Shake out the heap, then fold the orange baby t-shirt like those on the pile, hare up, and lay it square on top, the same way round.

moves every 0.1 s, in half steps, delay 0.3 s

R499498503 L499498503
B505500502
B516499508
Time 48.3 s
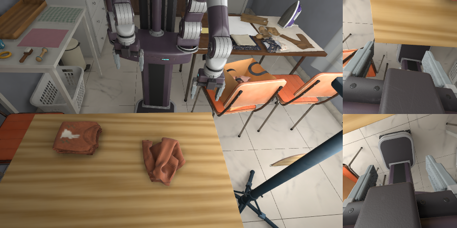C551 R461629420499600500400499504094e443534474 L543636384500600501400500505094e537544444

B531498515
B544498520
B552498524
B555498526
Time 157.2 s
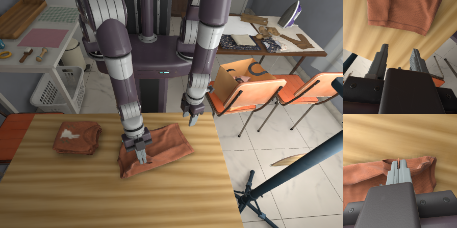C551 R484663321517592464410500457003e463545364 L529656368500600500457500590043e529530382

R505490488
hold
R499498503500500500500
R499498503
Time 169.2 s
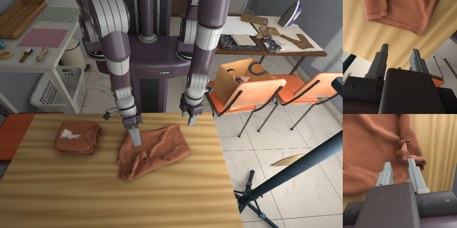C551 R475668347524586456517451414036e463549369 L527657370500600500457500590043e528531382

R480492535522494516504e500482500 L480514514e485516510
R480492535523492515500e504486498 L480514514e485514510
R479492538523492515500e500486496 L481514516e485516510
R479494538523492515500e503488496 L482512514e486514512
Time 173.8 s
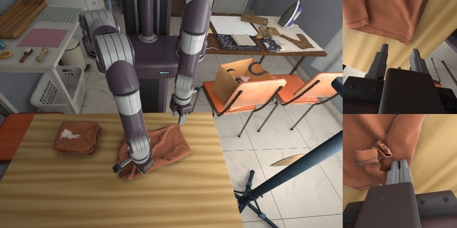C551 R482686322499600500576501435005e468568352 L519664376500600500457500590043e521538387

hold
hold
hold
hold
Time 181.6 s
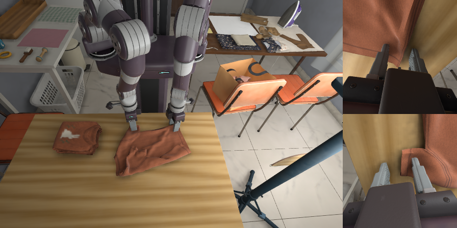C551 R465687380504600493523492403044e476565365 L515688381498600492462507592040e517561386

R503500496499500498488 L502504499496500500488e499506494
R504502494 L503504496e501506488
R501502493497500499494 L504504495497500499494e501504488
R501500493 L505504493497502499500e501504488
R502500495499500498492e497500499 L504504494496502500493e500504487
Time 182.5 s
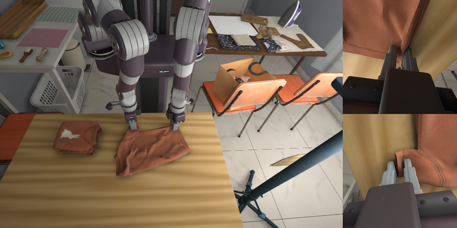C551 R466687378506599491523490403018e475565365 L516688380497599489462509592017e517561383

R502502495 L502502495
R500504496499500498495 L503502496497500499495
R500504496
R501504497 L502502499
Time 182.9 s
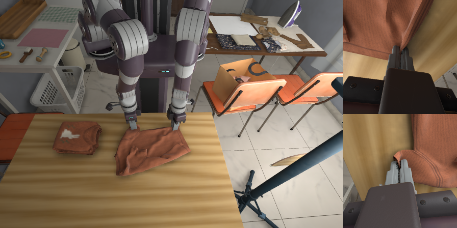C551 R466687377507599490523488403006e475565365 L516688379497599488462510592005e518561382

hold
hold
hold
R502492495503500501500 L499498498504500500500
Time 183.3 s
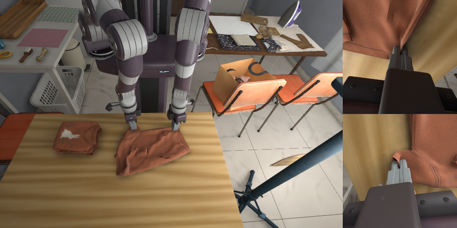C551 R466687376507599489523488403003e475565365 L517688378497599487462511592003e518561382

R504482489506500504500 L501492497510500497500
R504472487507500505500 L503488496512500496500
R506466486507500505500 L503484496512500496500
R506466486507500505500 L501482497513500498500
R506468486507500505500 L500482496513500498500
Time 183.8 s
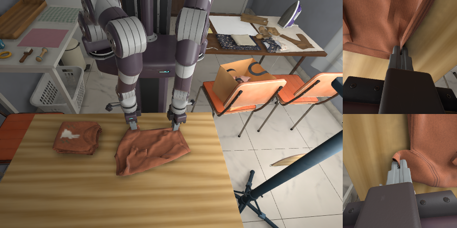C551 R467684374505600493523492403003e473559365 L517686377498600492462507592002e518559382

R509468478510500506500 L503484492514500497500
R511470472511500508500 L504484491516500496500
R513472464511498508500 L506482486519500497500
R516474461510498506500 L508484485519500497500
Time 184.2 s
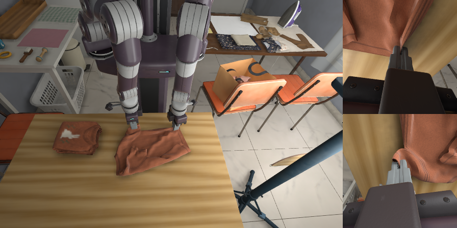C551 R468678371502600497523497403003e471550366 L517683376500600500462500593002e519556380

R517478458510498506500 L508486485519500497500
R517486458512500505500 L508490485519500497500
R516496456513500507500 L507496483519500497500
R517504453513498507500 L507500483517500498500
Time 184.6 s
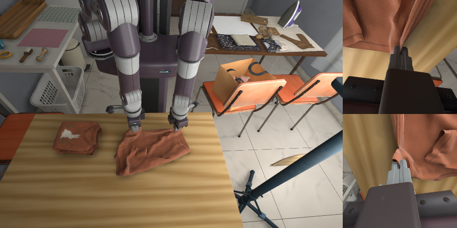C551 R471671363497600505524506403003e469545366 L519680373502599513462489592002e520554377

R517510453513496509500 L507502483515500499500
R516514456514498506500 L507504483515500499500
R514520461512498505500 L508506485518500500500
R513526464511498504500 L506506486518500500500
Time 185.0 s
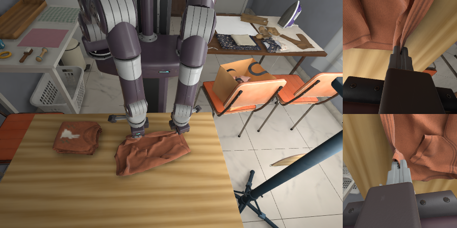C551 R475671353491599515525517405003e470549362 L520679369504596526462477590002e522557372

R510528470509498504500 L505506488515500499500
R507524478509498504500 L504504491513500500500
R504514489 L502502495509500500500
hold
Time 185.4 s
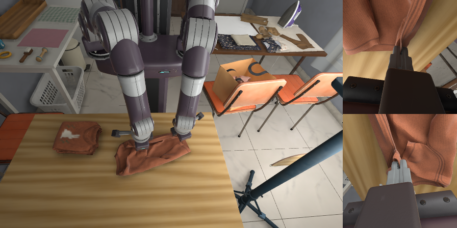C551 R478676344487596524525527407003e471560356 L522681365504592538462466586002e523563367

R499498503500500500500 L499498503
R499498503
L499498503
hold
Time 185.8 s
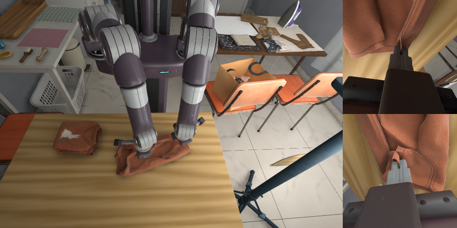C551 R479678342485595527525530408003e471563355 L523681364504590543462461584002e523565366

hold
hold
hold
hold
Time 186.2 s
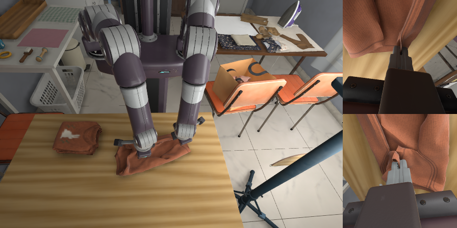C551 R479678341485595527525530408003e471563355 L523681364504590543462462584002e523565366

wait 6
R503500496503500501500 L500500500502500499500
R504502491 L501504497504500500500
R504504487503500501500 L502506495507500501500
R504506487503500501500 L503506492506500499500
R505504484503500501500 L504504494504500500500
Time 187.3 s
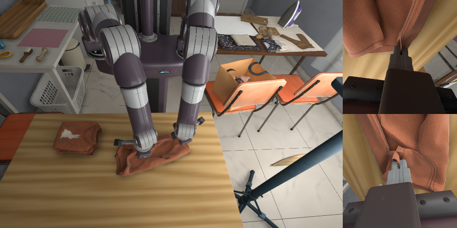C551 R479678341485595528525531408003e471565355 L523682364504590544461461584002e523566365

R506504486503500501500 L504504495504500500500
R505502488503500501500 L502504495504500500500
R503504492504500503500 L501504497506500499500
hold
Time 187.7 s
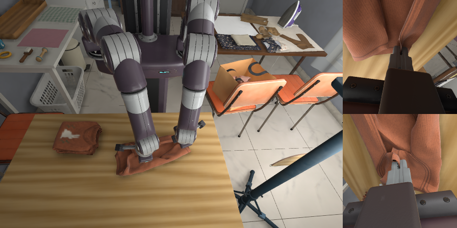C551 R480680337484594530525534409003e471569354 L523683363504588548462457582002e524569363

hold
hold
hold
R500496504500500500510 L497496504500500500510
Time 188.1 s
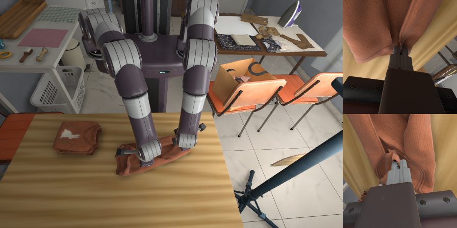C551 R481680335483593532525535410003e472571353 L524684362505586551461455580002e524572362

R499496507500500500514 L496496506500500500515
R496496511 L496496509
R496496511500500500509 L496494509500500500508
R496494509 L496494509
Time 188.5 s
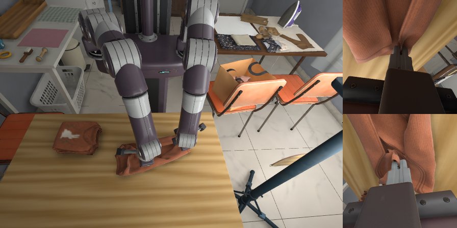C551 R481680336483593532525535410017e472571353 L524684362505586551461455580018e524571362

R497494508 L496494506
R499488503496500497500 L496488502497500499500
R501482497494500496500 L497482495493500499500
R501474493491500496500 L498476487489500501500
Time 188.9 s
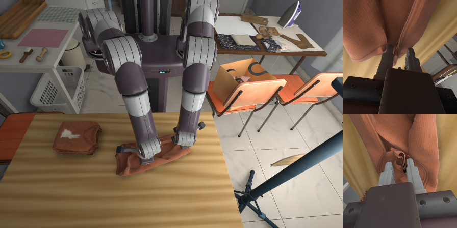C551 R480679338483593532524535410026e472569354 L523683364505586551461455580025e523570363

R504466489491500496500 L499470485489500501500
R506464490491500496500 L499466485491500500500
R506464495491500496500 L499464489491500500500
R506462499488506495500 L506462495487500502500
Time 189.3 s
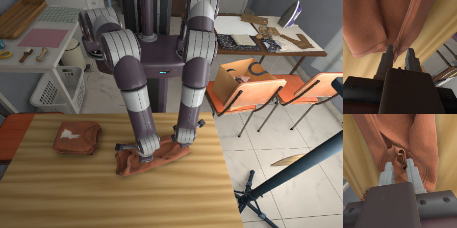C551 R481675337485595527525530408026e471563355 L523679362504589546462459583025e523564365

R507462501487512496500 L514460502482500505500
R507460501484516495500 L524456503480500506500
R507462501484516495500 L532456502480500506500
R505468502484514495500 L530462501481498503500
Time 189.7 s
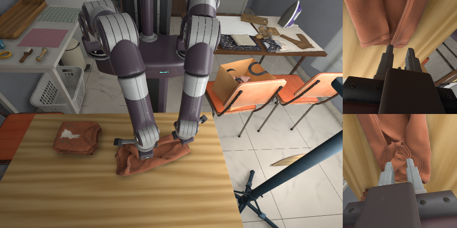C551 R482667335490598519522521405026e470553358 L524670359503593536462468587025e525554370

R505474502486514494500 L523470502482498500500
R501484502491510496500 L513482500488500499500
hold
hold
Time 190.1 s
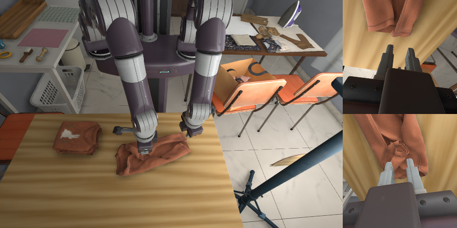C551 R484660335496600507512508401026e468544363 L530663359499598522462480590025e530544378

hold
R513502509498514501503 L517492503498494501504
R524506517496528502505 L537484502496488500508
R533510521495534503500 L552478501494486501500
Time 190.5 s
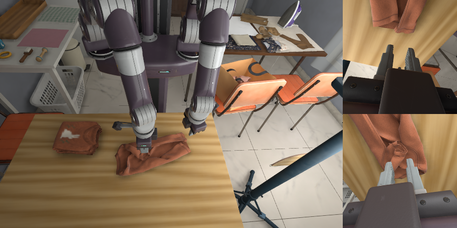C551 R484660335496600506510507401026e468544363 L531662359500598520462481591025e530543379

R538512521495536503500 L557476498494486501504
R541514524494536501500 L560474499493486499500
R542514526494536501504 L565472496493486499503
R543514527494534501500 L568470497495486498500
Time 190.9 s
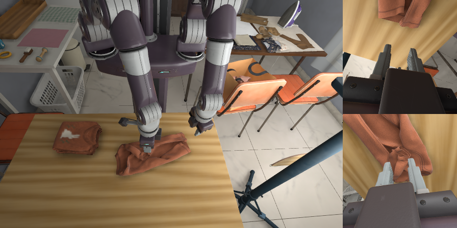C551 R490662338495600504491504401031e473545366 L539659359497599517455484588038e537540382

R546514528496534502503 L572468497495486498504
R549516529496534502500 L575468498494486496500
R549516529494534501500 L572468497494486496504
R549516529494536501500 L571468498495486496500
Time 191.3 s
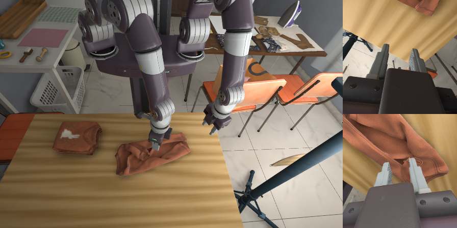C551 R499665343494600501465499406038e481548370 L553653357495599511446488584045e545536386

R547516530496536500505 L570470496495486496504
R546514528496534500500 L563472497495486496500
R543514527494534501500 L562474498495486496504
R540514525494534501500 L555476499495486496500
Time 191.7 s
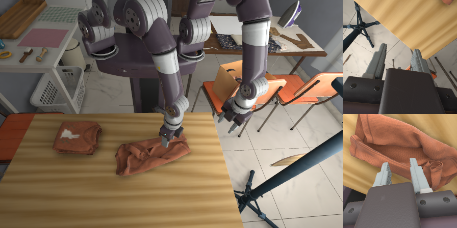C551 R510669349492600498442494419043e489553375 L569647356496600506438492578053e552534390

R537514524496536502504 L550478497495486494503
R533510521496536502500 L539480498495486494500
R530510519494534501503 L529484499495488496500
R524508517494534501500 L516490501
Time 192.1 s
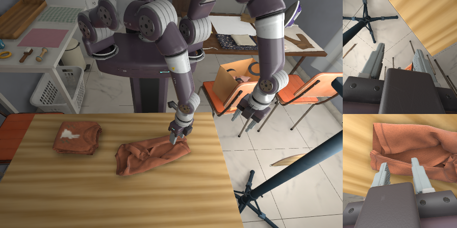C551 R521672355489599497421490440047e495558379 L583641355498600502429497570059e556533393

R518506513496532500500 L504496503499498498500
R511502508497520499500
hold
hold
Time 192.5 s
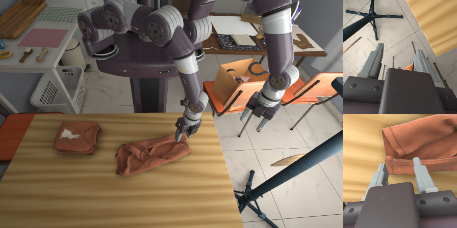C551 R526674358487599495410486459050e499562382 L588639355500600500425500566059e557532394

R496498502500500500500
hold
hold
R500512500
R502526499499500503500
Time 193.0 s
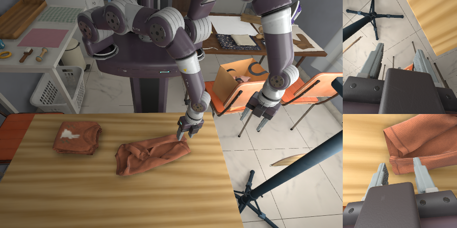C551 R527675358487599495407486465050e499562383 L588639355500600500425500566059e557532394

R504532498 L498498501
R504532498
R500528500
R498524501
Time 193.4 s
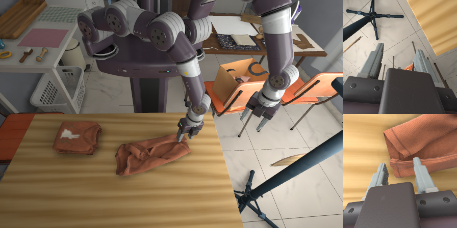C551 R528679358485599495408485465050e500568382 L588639355500600500425500566059e557532394

R498520501
R498518501
R498514501
R498512501
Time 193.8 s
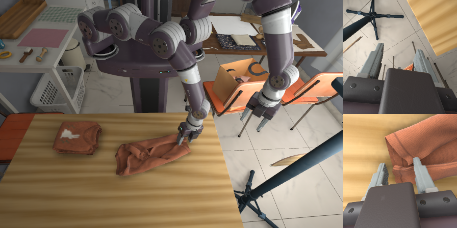C551 R528685358485599495408485465050e501573382 L588639355500600500425500566059e557532394

hold
R498512501499500503500
hold
R496512502499500503503
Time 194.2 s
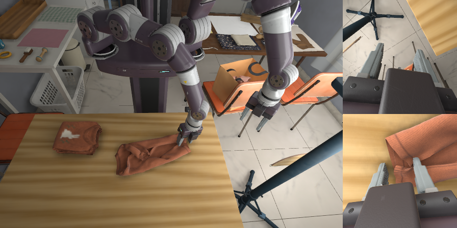C551 R528686358486599495407486465049e501574382 L587639355500600499425501566059e557532394

R496512502499500503496
R496510502498500505500
R493504499497500508493
R491504500496500511500
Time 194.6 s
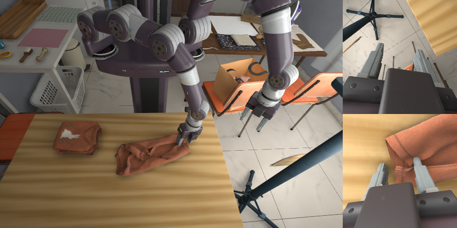C551 R528686358486599495408485465045e501574382 L587639355500600499425500566059e557532394

R490502498496500511494
R488504499496500511500
R490504498496500509491
R488504499496500509500
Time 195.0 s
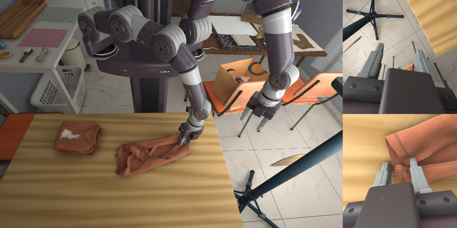C551 R528686358481598493409480465032e502575383 L588639355500600499425500566059e557532394

R490504498496500509494
R489504496496500511500
R492504497496500511493
R490506498497500508500
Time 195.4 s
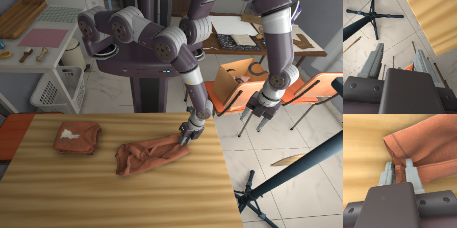C551 R527686357475596490410473466018e503577384 L588639355500600499425500566059e557532394

R492504497497500508496
R490506498496500509500
R493506499496500509500
hold
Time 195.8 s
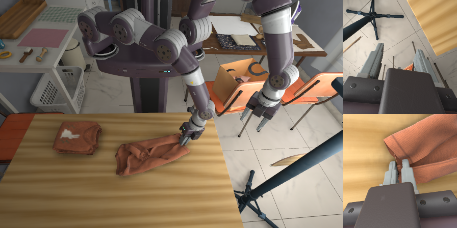C551 R526686357468594489412466466006e504580385 L588639355500600500425500566059e557532394

R491508500499500503500
R491508500499500503500
hold
hold
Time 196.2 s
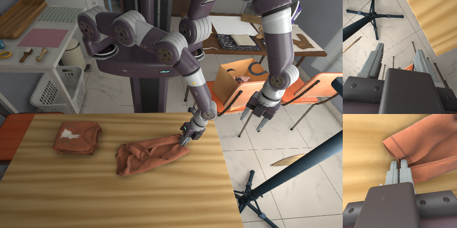C551 R526686357466593487413463467006e504581386 L588639355500600499425500566059e557532394

R491496500501500497500
R490486498504500494500
R492474497504500491500
R493468499504500489495
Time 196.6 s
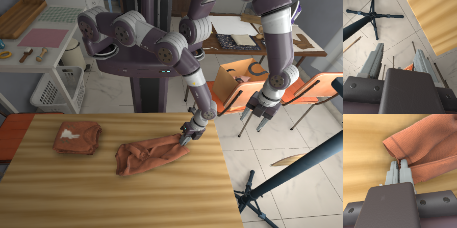C551 R525686357466593487413463467006e504581386 L588640355500600500425500566059e557532394

R491468500504500489500
R488468499504500489500
R485466497505500488500
R479462495506500486500
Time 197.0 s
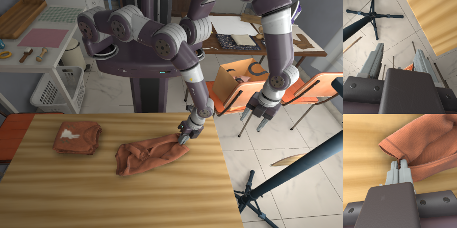C551 R524680356473596490411471466003e502571384 L588639355500600500425500566059e557532394

R473460491505500484500
R468460489505502484500
R465464489506502486500
R462468488508500485500
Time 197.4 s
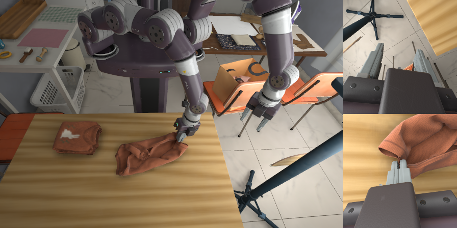C551 R520673355483598493408482465003e496560381 L588639355500600500425500566059e557532394

R461470486507500483500
R459472485506500481500
R454476485509500482500
R453480483509500482500
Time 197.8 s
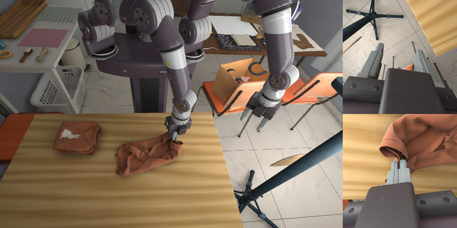C551 R512666352495600498407495464003e487550376 L588639355500600500425500566059e557532394

R451484482506500481500
R453488483505500484500
R470494490504500491500
R490498498503500496500
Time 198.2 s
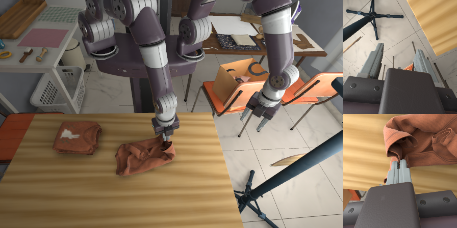C551 R503662348510599504407510465003e476544371 L588639355500600500425500566059e557532394

hold
R499498503
hold
hold
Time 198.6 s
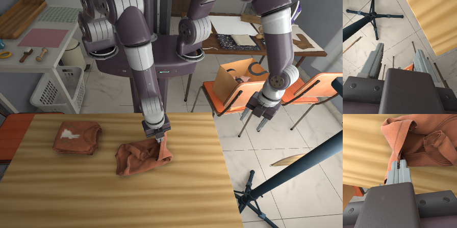C551 R500661347514599506408515465003e472543369 L588640355500600500425500566059e557532394

hold
R482496496501500493500
R463494490504500489500
R453494488504500487500
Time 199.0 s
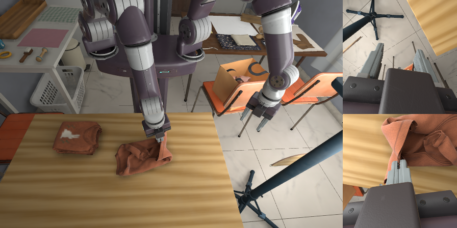C551 R499661347515599506408516465003e472543369 L588639355500600500425500566059e557532394

R455496487504500487500
R458498488505500488500
R458498488507500487500
R458502488507500487500
